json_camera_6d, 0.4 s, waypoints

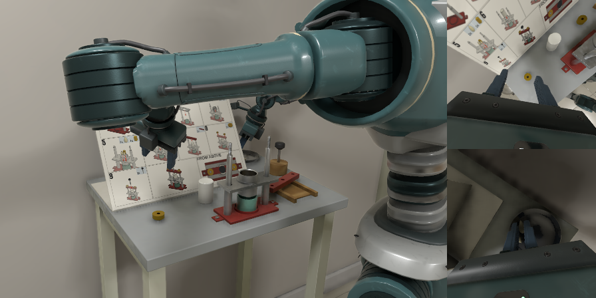R 48 8 1365, -44 82 37, 20 -31 93, 12. L -147 17 900, -12 61 78, 88 44 -21, 56. Base. Camera 473, 3 -95 -32
{"right": {"position": [0.048, 0.008, 1.365], "rotation": [-0.877, -0.480, 0.027, 0.198, -0.310, 0.930], "gripper": 0.012}, "left": {"position": [-0.147, 0.017, 0.900], "rotation": [0.468, -0.658, 0.589, 0.875, 0.436, -0.208], "gripper": 0.056}, "base": [0.000, 0.000, 0.000]}

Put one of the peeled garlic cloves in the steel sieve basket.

{"right": {"position": [0.091, -0.031, 1.217], "rotation": [-0.823, -0.511, 0.246, 0.432, -0.282, 0.857], "gripper": 0.010}, "left": {"position": [-0.147, 0.017, 0.900], "rotation": [0.469, -0.659, 0.589, 0.875, 0.437, -0.208], "gripper": 0.056}, "base": [0.000, 0.000, 0.000]}
